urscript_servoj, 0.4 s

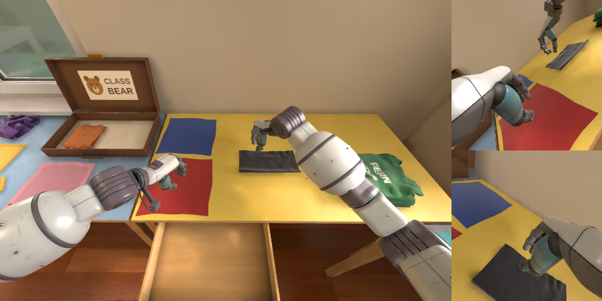R joints 58 32 -38 99 31 -71 33, 783 -138 817, -1 10 -99, 99 14 1, 26, tips 21 34 154, 30 81 154, 6 82 155. L joints 38 58 -38 131 22 -51 40, 586 178 843, 24 -11 -96, -88 39 -26, 30, tips 21 -33 153, 30 -83 155, 6 -83 154. Torso joints 465. Base. Head 0 48. Camera 202 0 1423, 67 0 -74, 0 -100 0
servoj([1.0176, 0.5589, -0.6621, 1.7309, 0.5445, -1.2421, 0.5779]) # right
rq_move(198) # right
set_thumb([0.021, 0.034, 0.154]) # right
set_index([0.030, 0.081, 0.154]) # right
set_middle([0.006, 0.082, 0.155]) # right
servoj([0.6589, 1.0126, -0.6642, 2.2836, 0.3885, -0.8875, 0.6936]) # left
rq_move(191) # left
set_thumb([0.021, -0.033, 0.153]) # left
set_index([0.030, -0.083, 0.155]) # left
set_middle([0.006, -0.083, 0.154]) # left
set_torso([0.465])
set_base([0.000, 0.000, 0.0000])
set_head([0.0015, 0.8374])

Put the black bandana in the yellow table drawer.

servoj([1.0167, 0.5602, -0.6611, 1.7317, 0.5457, -1.2411, 0.5775]) # right
set_index([0.030, 0.082, 0.155]) # right
servoj([0.6596, 1.0110, -0.6648, 2.2847, 0.3870, -0.8904, 0.6935]) # left
set_middle([0.006, -0.084, 0.154]) # left
set_base([-0.013, 0.061, -0.0001])
set_head([0.0038, 0.8374])
